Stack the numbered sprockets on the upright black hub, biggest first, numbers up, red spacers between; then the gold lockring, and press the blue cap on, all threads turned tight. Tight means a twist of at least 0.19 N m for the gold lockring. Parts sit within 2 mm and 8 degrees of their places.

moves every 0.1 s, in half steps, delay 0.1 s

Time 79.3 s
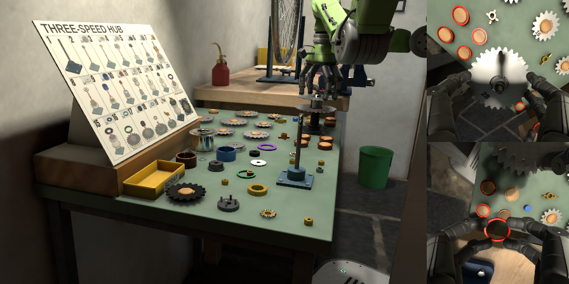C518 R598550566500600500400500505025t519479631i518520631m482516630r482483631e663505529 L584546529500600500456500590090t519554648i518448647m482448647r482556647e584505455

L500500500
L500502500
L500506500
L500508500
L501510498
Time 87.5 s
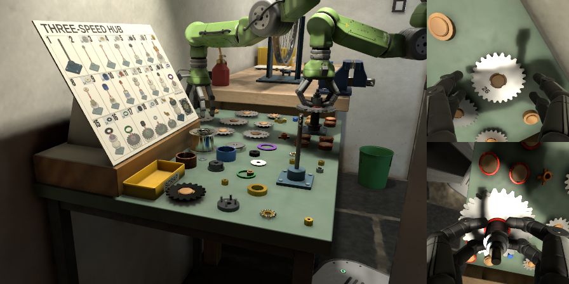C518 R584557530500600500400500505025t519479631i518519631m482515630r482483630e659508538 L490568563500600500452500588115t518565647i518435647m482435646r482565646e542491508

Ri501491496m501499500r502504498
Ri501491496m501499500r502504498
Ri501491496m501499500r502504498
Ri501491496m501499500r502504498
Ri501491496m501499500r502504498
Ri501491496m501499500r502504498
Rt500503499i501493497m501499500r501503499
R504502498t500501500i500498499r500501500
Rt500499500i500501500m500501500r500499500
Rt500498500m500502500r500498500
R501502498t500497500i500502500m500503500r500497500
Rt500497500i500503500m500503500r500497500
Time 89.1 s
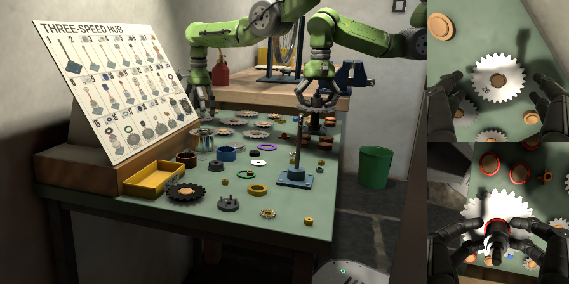C518 R584557530500600500400500505041t519471630i518528630m482526630r482473630e659508538 L490568563500600500452500588115t518565647i518435647m482435646r482565646e542491508

R501464498t499497500i500501500
R501450498t500504499i500498500m500498500r500501500
R505444503500502500500i500497500
R517442522500506500500t500505500
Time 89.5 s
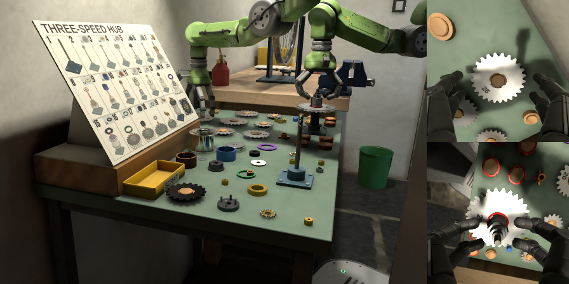C518 R584549530500600500400500505047t518468631i518531630m482530630r482470630e659506538 L490568563500600500452500588115t518565647i518435647m482435646r482565646e542491508

R532450542500512500500
R545488560500514500500
R551528568501514498500
R553556569503516499500
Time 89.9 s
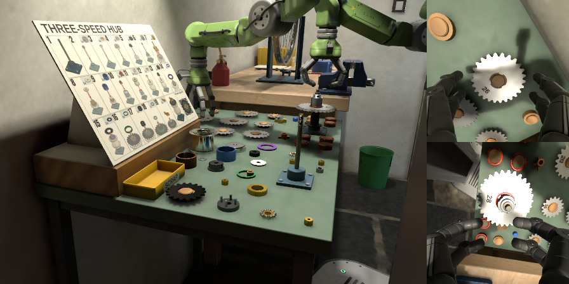C518 R591543540500600499401500513043t518471631i518530630m482529630r482471630e664502537 L490568563500600500452500588115t518565647i518435647m482435646r482565646e542491508

R550564567503518499500e543510466
R547568563502518501500 L501500498
R546568562500516500500
R539558554503516499500
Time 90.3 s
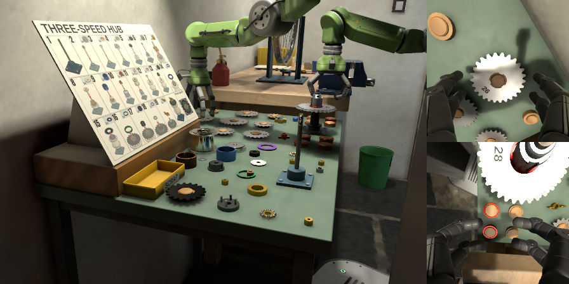C518 R601557554500600499403500526043t518471631i518530630m482529630r482471630e673504530 L490568563500600500452500588115t518565647i518435647m482435646r482565646e542491508

R532548542503516499500
R524538532
R518532524
R514528516
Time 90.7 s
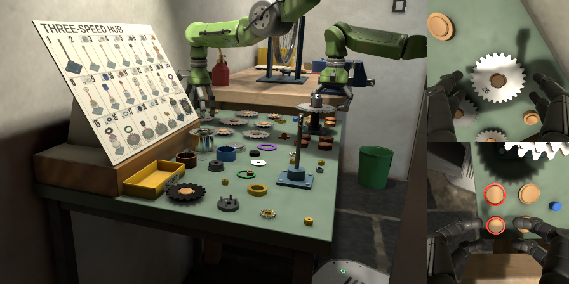C518 R607566563500600499406500534043t518471631i518530630m482529630r482471630e673506523 L490568563500600500452500588115t518565647i518435647m482435646r482565646e542491508

R509524508
R505514503
hold
R503500499
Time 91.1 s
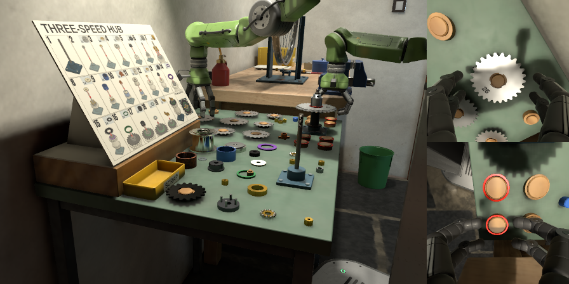C518 R609571565500600500406500534043t518471631i518530630m482529630r482471630e673507522 L490568563500600500452500588115t518565647i518435647m482435646r482565646e542491508

hold
R501502498 L501500498
R503512499 L503508499
R504522498 L504516500
R503526499 L504520500
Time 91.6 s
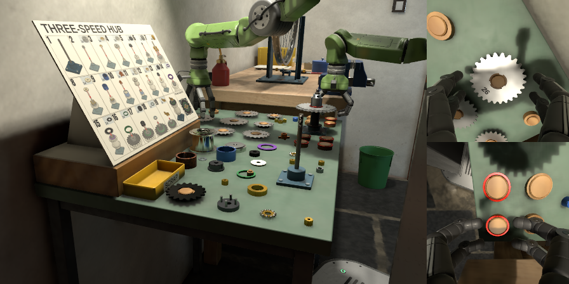C518 R609573565500600500406500534043t518471631i518530630m482529630r482471630e673507521 L490569563501600500452500588115t518565647i518435647m482435646r482565646e542491508

R502522501 L502516501
R503512499 L501512498
hold
hold
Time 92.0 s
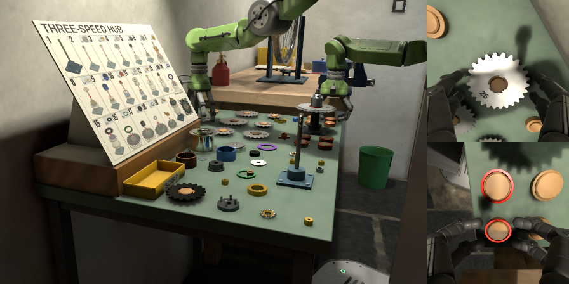C518 R609576565500600500406500534043t518471631i518530630m482529630r482471630e673508521 L490572563500600500453500588115t518565647i518435647m482435646r482565646e541490509

hold
R501500498
Rt500503500i500498500m500498500r500503500 Lt500498500i500503500m500504500r500496500
R498500499t500505500i500495500m500495500r500505500 Lt500496500i500505500m500506500r500494500
Lm500506500r500494500
Rt500503500i500495500m500495500r500505500 Lt500497500i500505500m500506501r500494501
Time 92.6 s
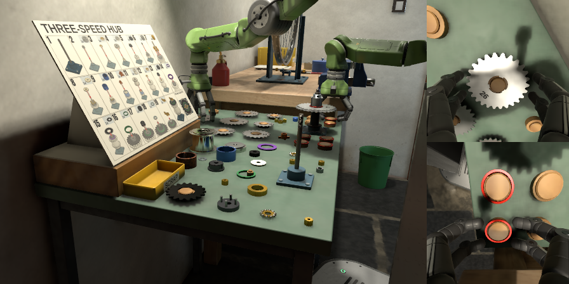C518 R609576565500600500406500534039t518474631i518528630m482527630r482473630e673508521 L490572563500600500452500588110t518563647i518437647m482438646r482562646e541490509

Rt500502500i500495500m500495500r500505500 Lt500497500i500505500m500506501r500494501
Ri500495500m500495500r500505500 Li500505500m500506500r500494500
Rt500502499i500495500m500495500r500505500 Lt500497500i500505500m500500499r500499500
Rt500503499i500495500m500495500r500505500 Lt500497500i500501500m500499500r500501500
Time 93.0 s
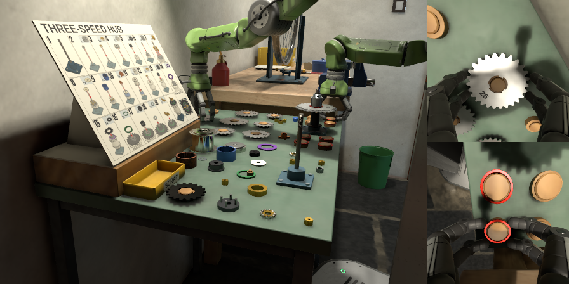C518 R609576565500600500406500534029t518477631i518522630m482521630r482479630e673508521 L490572563500600500452500588101t518559647i518442647m482443647r482557647e541490509

Rt500503500i500495500m500495500r500502500 Lt500496500
Rt500499500i500499500m500499500 Lt501500500i500502501m500504501r500497501
Rt500502499i500495498m500496498r500506498 Lt500495501i500512501m500513501r500488501
Rr500506497
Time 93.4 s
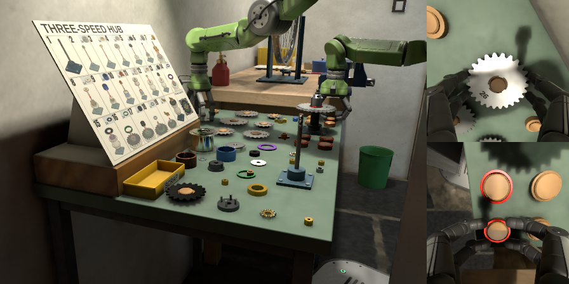C518 R609576565500600500406500534025t518478630i518519631m482518631r482481631e673508521 L490572563500600500452500588099t519558647i518443647m482443647r482557647e541490509

Rt500504499i500494497m500495498r500507497 Lt500494501m500510501
Rr500505498 L501504498t500495500i500510500m500510500r500491500
Ri500493497 L501510498t500494500i500509500m500509500r500492500
L501512498t500494500i500510500m500511500r500490500
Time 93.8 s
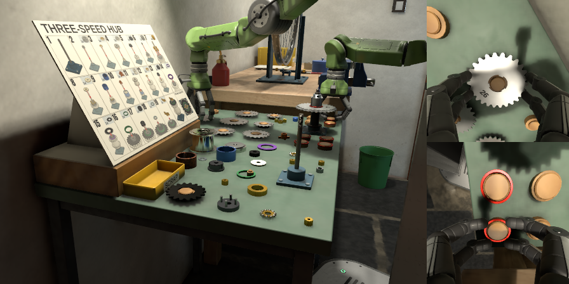C518 R609576565500600500406500534025t518479630i518519630m482517630r482483630e672508522 L490571563500600500452500588087t518553647i518449647m482449647r482550647e541490509

Ri500493498 Lt500494500i500512500m500513500r500489500
L502514497t500495500i500514500m500515500r500488500
Lt500495500i500516500m500517500r500486500
Lt500495500i500517500m500518500r500484500
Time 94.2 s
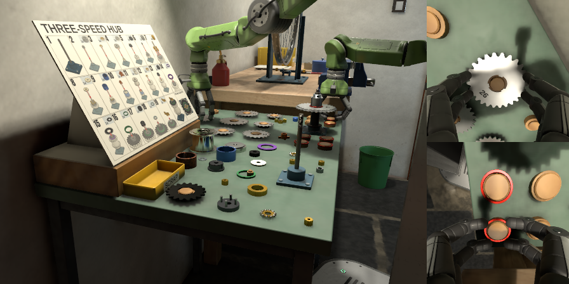C518 R609576565500600500406500534025t518479630i518520630m482516630r482483630e672508522 L490572564500600500452500588083t518548647i518449647m482449647r482550647e541489509

Lt500494500i500519500m500520500r500483500
Lt500493500i500520499m500521499r500481499
Lt500491500i500522499m500523499r500480499
Lt500490500i500523499m500524499r500478499
Li500524499
hold
hold
L502516497
L502520497
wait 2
R501484498t500504498m500497499r500503499 L503510495
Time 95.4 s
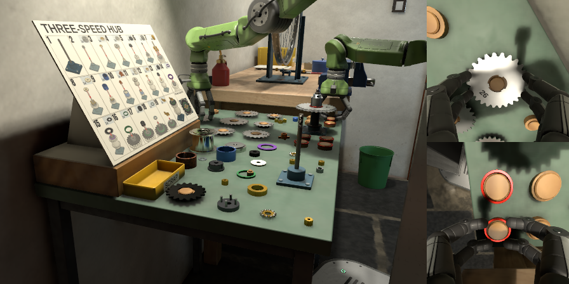C518 R609576565500600500406500534025t518479630i518520630m482516630r482483630e672508522 L490572564500600501452500588083t519548647i518449647m482449647r482550647e540489510

R501464498 L503496495
R498448499 L506480494
R498440499 L514464493
R502436497 L540458483
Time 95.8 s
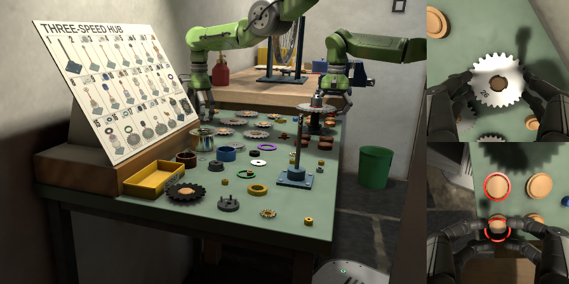C518 R609570565500600500406500534025t518479631i518520631m482516630r482483630e673507521 L490570563501600500452500588083t519549647i518450647m482451647r482551647e542491508

R505440496 L569458473
R510460485500494500500 L588460466
R513484473500486500500 L595458466
R518512461500472500500 L598460465
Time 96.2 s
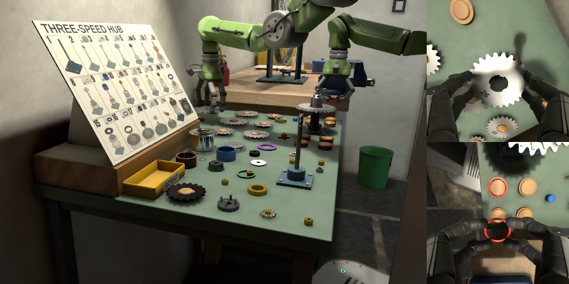C518 R610558564500600500405500532025t518479631i518520631m482516630r482483630e674504521 L502562559500600501452499588083t519549647i518451647m482451647r482551647e553500500

R522534455500464500500 L598460465498500499500
R519538460500466500500 L596460464
R514528471500476500500 L596458464
R508514484500488500500 L596458464
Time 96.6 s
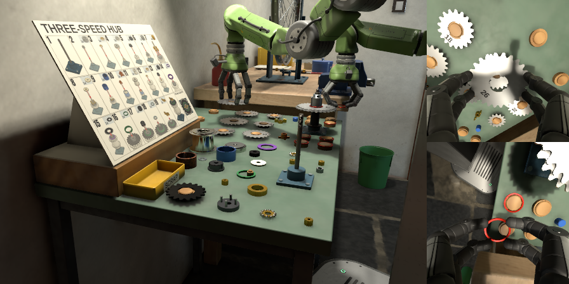C518 R613563555500600500401500511025t518479631i518520631m482516630r482483630e682502521 L522553552499600501452499588083t519549648i518451647m482451647r482551647e566505489

R503504492 L598460465
L598460465
L597460463
L597460463
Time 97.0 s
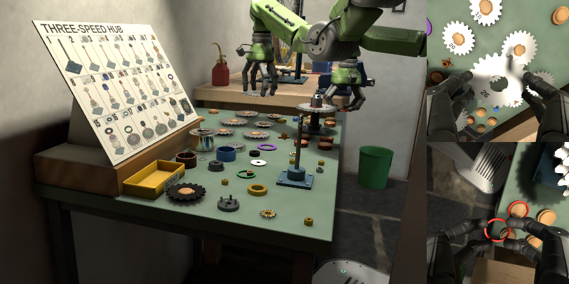C518 R614565553500600500400500505025t518479631i518520631m482516630r482483630e684502521 L542545545499600501452499588083t519549648i518451647m482451647r482551647e576505479

Ri500492496m500498499r500502500 L599462464
L601466465
L601474465
L599486464
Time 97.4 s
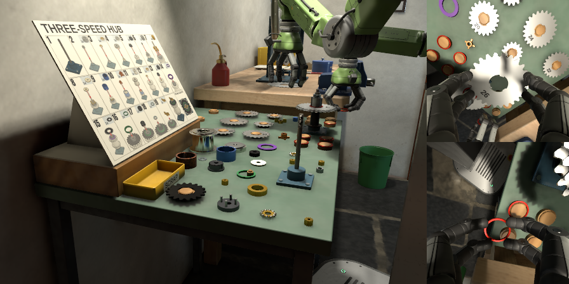C518 R614565553500600500400500505025t518479631i518519631m482516630r482483630e684502521 L563537537499600501452499588083t519549648i518451647m482451647r482551647e583502468

L591500466
L569514473
L547524482
L524530492
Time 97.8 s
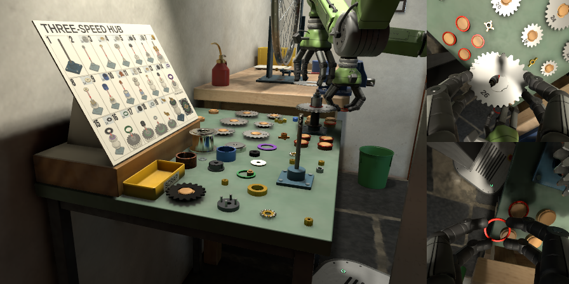C518 R614565553500600500400500505025t518479631i518519631m482516630r482483630e684502521 L581536530499600501452499588083t519549648i518451647m482451647r482551647e584502459

L509528496
L503518499
hold
hold
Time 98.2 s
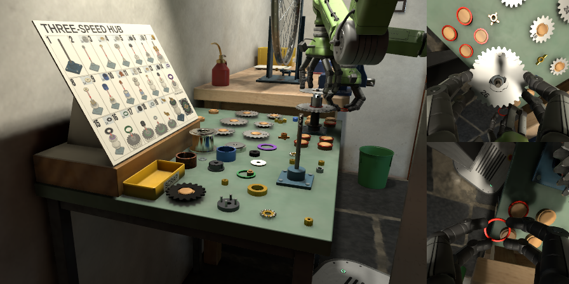C518 R614565553500600500400500505025t518479631i518519631m482516630r482483630e684502521 L584541529500600500452500588083t519549648i518451647m482451647r482551647e584506458

L501500498
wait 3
R498500499 L498500499
L497500501
hold
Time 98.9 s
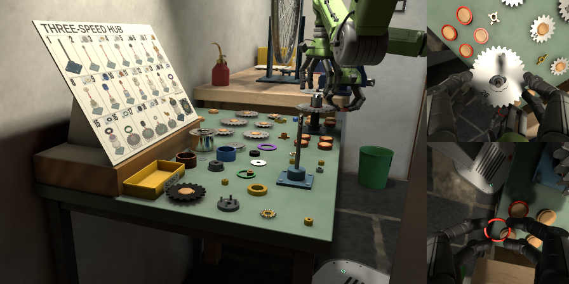C518 R614565553500600500400500505025t518479631i518519631m482516630r482483630e684502521 L584541529500600500452500588083t519549648i518451647m482451647r482551647e584506457

hold
hold
L501502498
L501506498
L501508498
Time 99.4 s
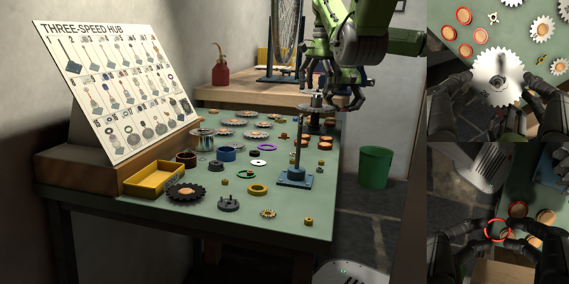C518 R614565553500600500400500505025t518479631i518519631m482516630r482483630e684502521 L584542530500600500452500588083t519549648i518451647m482451647r482551647e584506458

L501510498
L501512498e500500493
L501512498e500498493
L499510497e500498496
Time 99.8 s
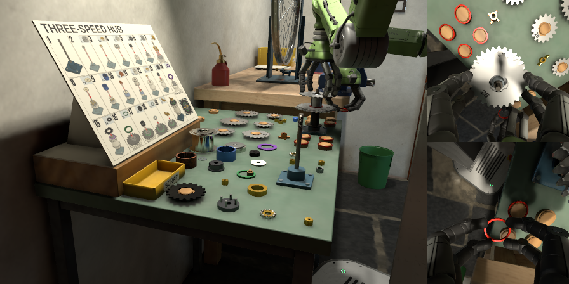C518 R614565553500600500400500505025t518479631i518519631m482516630r482483630e684502521 L584544529500600500452500588083t519549648i518451647m482451647r482551647e584507457

L498510499e500502496
L500510500e500502496
L500510500e499504497
L501510498e499502497
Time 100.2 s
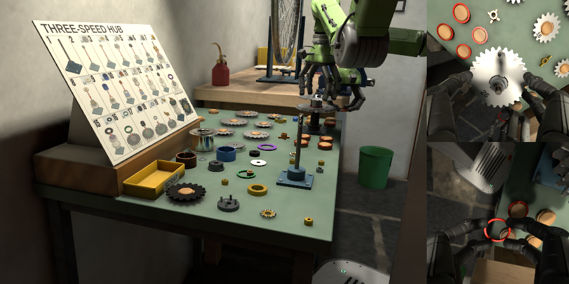C518 R614565553500600500400500505025t518479631i518519631m482516630r482483630e684502521 L584546529500600500452500588083t519549648i518451647m482451647r482551647e584507456

L500510500
L501512498
L498512499
L500510500
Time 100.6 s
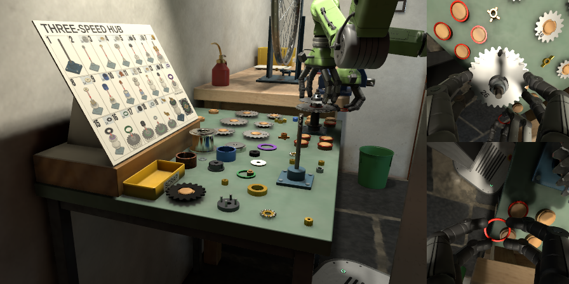C518 R614565553500600500400500505025t518479631i518519631m482516630r482483630e684502521 L584549529500600500452500588083t519549648i518451647m482451647r482551647e584508456

Rt500504497m500499500 L500510500
L500510500
L501510498
L501508498
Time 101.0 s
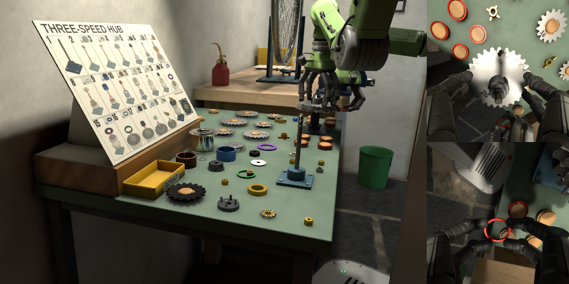C518 R614565553500600500400500505025t518479630i518519631m482516630r482483630e684502521 L584551529500600500452500588083t519549648i518451647m482451647r482551647e584509455

hold
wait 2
L498500499t500491500i500519499m500520499r500479499
L498502499t499500500i500507500m500507500r500491500
Lt500509499i500493500m500493500r500505500
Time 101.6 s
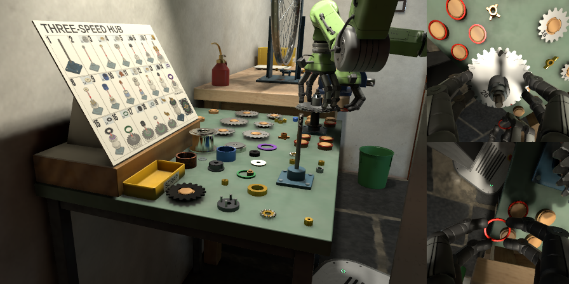C518 R614565553500600500400500505025t518479630i518519630m482516630r482483630e684502521 L584552529500600500452500588083t519549648i518451647m482451647r482551647e584509455

L500500500t500512499i500488499m500488499r500510499
Lt500513499i500486499m500486499r500511499
R497498501 L498496499t500506499r500509499
R490486494 L492482502t500501500i500497500m500497500r500503500
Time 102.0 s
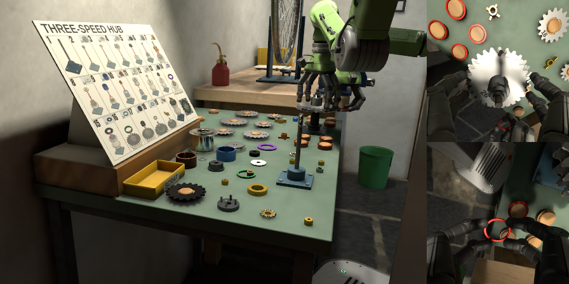C518 R614565553500600500400500505025t518479630i518519630m482516630r482483630e684502521 L584552529500600500452500588106t519562647i518439646m482440647r482560647e584509455

R479472484 L480466506
R465456473 L456452517500504500500r500499500
R454442464 L432448525500506500500i500501500m500501500
R446434458 L413470532500508500500
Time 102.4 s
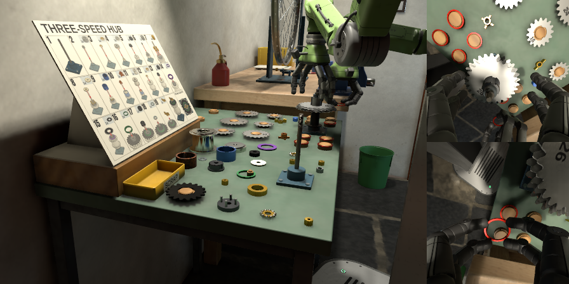C518 R609558549500600501400500505025t518479630i518519630m482516630r482483630e683502526 L578544532500600500454500589107t519561647i518438647m482438647r482562647e584506458

R441434455 L402502535499508502500
R437436450 L398528537499508502500
R434440448 L401542536502508501500
R432456447 L401548536502510501500
